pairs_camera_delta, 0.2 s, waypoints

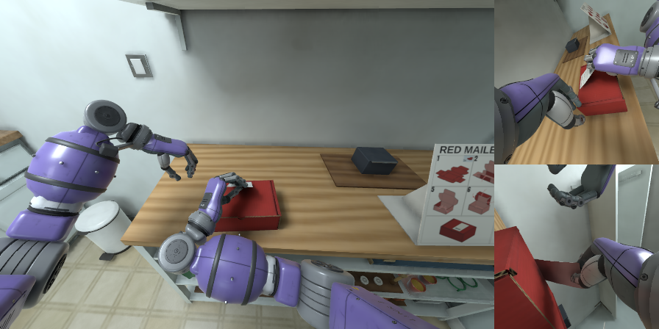R -26 65 487, 69 -8 72, -13 -99 2, 0, tips 16 42 123, 20 54 125, 4 53 124, -12 49 122. L -191 31 493, 8 79 61, -91 31 -29, 19, tips 15 -30 124, 21 -64 125, 5 -64 125, -13 -62 122. Base. Head -3 39. Camera 501, 0 -78 -63

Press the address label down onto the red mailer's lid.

R: position x=+1 y=+24 z=+2 rotation rx=-2.8 ry=+0.0 rz=+0.0 grip=+1 thumb thumb_x=+2 thumb_y=+10 thumb_z=-4 index index_x=+0 index_y=-7 index_z=-3 middle middle_x=+0 middle_y=-4 middle_z=-2 ring ring_x=+0 ring_y=+0 ring_z=+0 | L: position x=+29 y=-5 z=+10 rotation rx=-3.0 ry=+1.7 rz=+5.9 grip=-11 thumb thumb_x=+0 thumb_y=-4 thumb_z=+0 index index_x=+0 index_y=+6 index_z=+0 middle middle_x=-1 middle_y=+6 middle_z=+0 ring ring_x=+0 ring_y=+4 ring_z=+0 | base forward=+0 left=+0 turn_left=+0.0 | head pan=+1.0 tilt=+0.0
